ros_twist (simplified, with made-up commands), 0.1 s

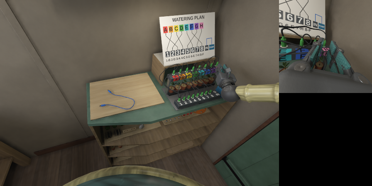R 897 -361 1074, 100 -4 0, -4 -100 0, 21. Base. Camera 131 15 1520, 70 14 -70, 20 -98 0

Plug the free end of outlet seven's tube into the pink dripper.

twist: {linear: {x: -0.225, y: 0.052, z: -0.010}, angular: {x: -0.02, y: 0.10, z: 0.17}}
gripper: {position: 0.021}
cmd_vel: {linear: {x: 0.000, y: 0.000}, angular: {z: 0.00}}
